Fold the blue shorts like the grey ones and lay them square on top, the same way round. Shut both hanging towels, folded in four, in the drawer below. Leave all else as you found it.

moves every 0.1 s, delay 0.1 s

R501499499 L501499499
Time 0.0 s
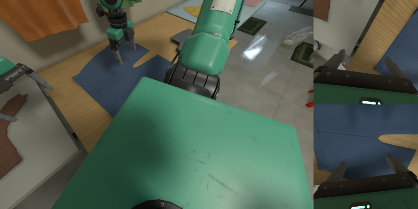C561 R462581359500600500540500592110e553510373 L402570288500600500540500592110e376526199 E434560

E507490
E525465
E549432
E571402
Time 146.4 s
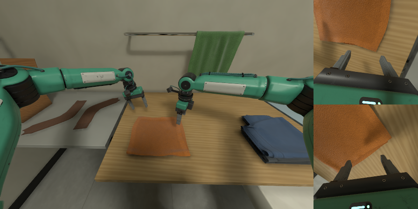C535 R531601355500600500553500585080e613538310 L471599381526596498407526525080e394533314 E500534

R491500479500513500500 L506501498507536503500
R490501479500513500500 L506500498507536503500
R489501479500513500500 L506500498508536504500
R488501480500513500500 L507500498508537503500
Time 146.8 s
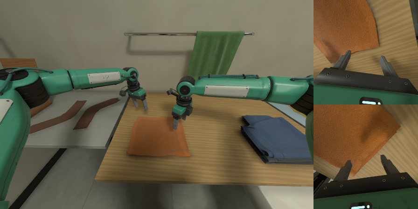C535 R527602346500600500569500572080e612536310 L474600380519598496433516573080e398536317 E500534

R487501481499512500500e492495503 L507501498507537503500
R487502482499512500500 L508501498507536503500e512502505
R487502483500513500500 L509501498508536504500
R487502484500513500500 L509500498507536504500
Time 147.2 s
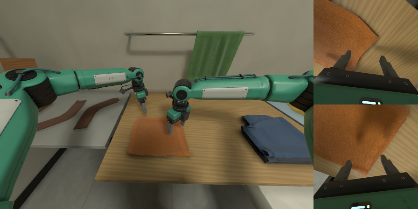C535 R521603338500600500582500558080e609534311 L478601380512599499482504598080e402536319 E500534

R486502485500513500500 L510501497505537502500
R486503486500513500500 L512503496503537501500
R486503486500513501500 L513504495502537502500
R485504486500513501500 L514505494502537502500
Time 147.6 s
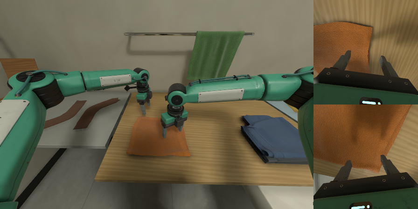C535 R515605332500600500592500540080e605532313 L483602379508600499537498593080e406539321 E500534

R485504487500513500500 L516505493502537501500e515506506
R483505487500512500500 L516507492502537501500e516505506
R483505488500512500500 L517508492502537502500
R482505489500513500500e481496507 L518509491502537502500
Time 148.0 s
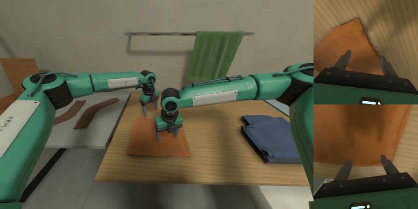C535 R508607327500600500598500522080e598531316 L490605376504600498581498558080e412541323 E500534

R481506489500513500500e480496507 L519509491502538502500
R482506490500512500500e481500507 L519509491501536502500
R486505492499510500500e485500505 L516507492501529501500
R490503495500508501500e489500503 L511505494501521500500
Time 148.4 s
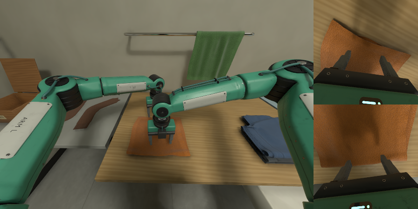C535 R501610323500600500600500504080e590529318 L498610373500600499600500510080e418544325 E500534

R494501497 L506502497501511500500
R498500498500501500500
L500499499500500500500
hold
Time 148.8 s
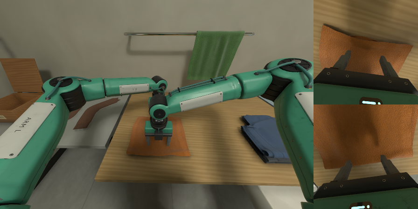C535 R499610323500600500600500500080e588529319 L500610372500600500600500500080e419545325 E500534

hold
hold
L499499499
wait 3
R500503499 L500503499
R500507499 L500507499
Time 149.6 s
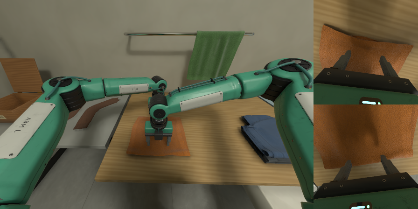C535 R499610323500600500600500500080e588530319 L499610372500600500600500500080e419545325 E500534

R499512499 L499512499
R499515499 L499514499
R500516499 L500516499
R501515499 L500515499
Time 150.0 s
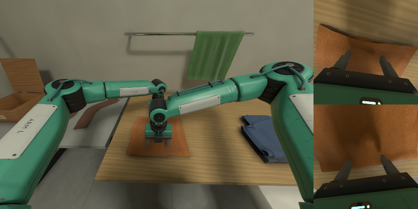C535 R499616323500600500600500500080e587533320 L499616372500600500600500500080e419548326 E500534

R500512499 L500512499
R499509499 L500508499
L500504499
R500501499
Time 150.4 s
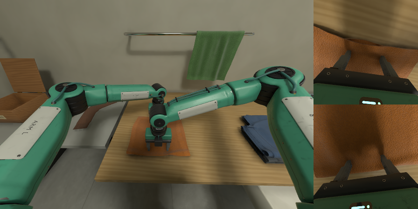C535 R499621323500600500600500500080e587535321 L499621372500600500600500500080e419550326 E500534

R500502499
hold
R500501499500500500497 L500501499500500500497
R500501499500500500496
L500502499500500500497
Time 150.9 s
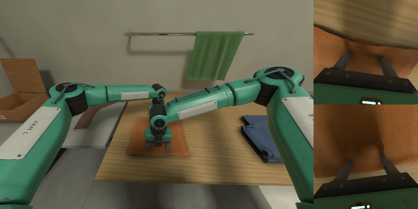C535 R499621323500600500600500500076e587535322 L499621372500600500600500500077e419551327 E500534

R500502499500500500497
L500501499500500500497
R500501499500500500497
L500502499500500500497
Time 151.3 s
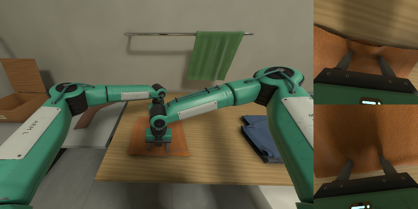C535 R499621323500600500600500500071e587535322 L499621372500600500600500500072e419551327 E500534

R500502499500500500497
L500501499500500500497
R500501499499499500497
L500502499500500500497
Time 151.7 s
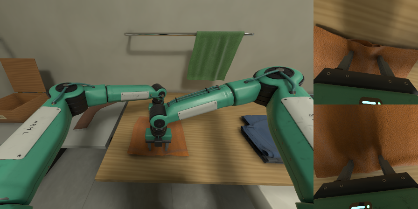C535 R499621323500600500600500500066e587536322 L499621372500600501600500500066e419550327 E500534

R500502499500500500497
L499501499499500500497
R500501499500500500497
L500502499500500500497
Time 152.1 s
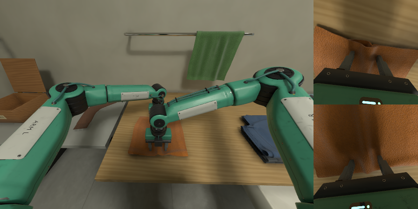C535 R499621323500600500600500500060e587536322 L499621372500600500600500500061e419551327 E500534

R500502499500500500497
L500501499500500500497
R501501499500500500497
L500502499500500500497
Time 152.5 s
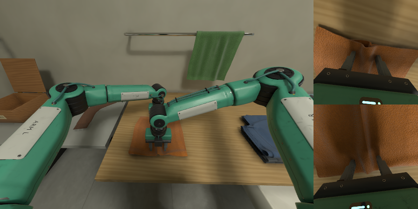C535 R499621323500600500600500500055e587536322 L499621372500600500600500500055e419551327 E500534

R500502499500500500497
L500501499500500500497
R500501499500500500497
L499502499500500500497
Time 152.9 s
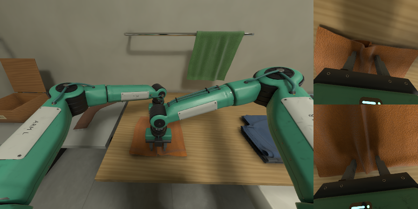C535 R499621323500600500600500500050e587536322 L499621372500600500600500500050e419551327 E500534

R500502499500500500497
L500501499500500500497
R501501499500500500497
L500502499500500500497
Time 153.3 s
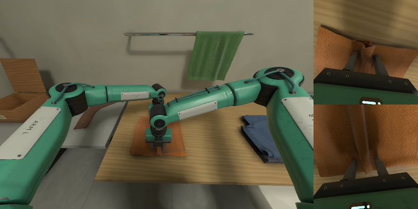C535 R499621323500600500600500500044e587536322 L499621372500600500600500500045e419551327 E500534

R500502499500500500497
L499501499500500500497
R500501499499500500497
L500502499499500500497
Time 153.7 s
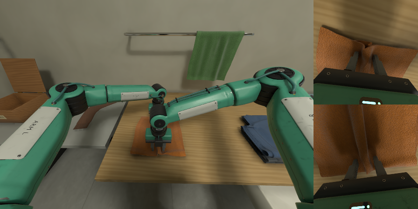C535 R499621323500600500600500500039e587536322 L499621372501600501600499500039e419551327 E500534

R500502500500500500497
L500501499500500500497
R501501499500500499497
L500502499500500500497
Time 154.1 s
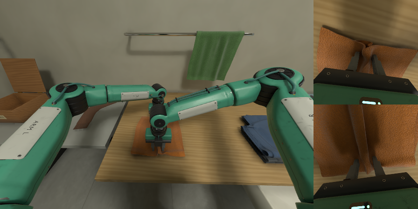C535 R499621323500600500600500500034e587536322 L499621372500600500600500500035e419551327 E500534

R500502499500500500497
L500501499500500500497
R500501499500500500497
L499502499500500500497
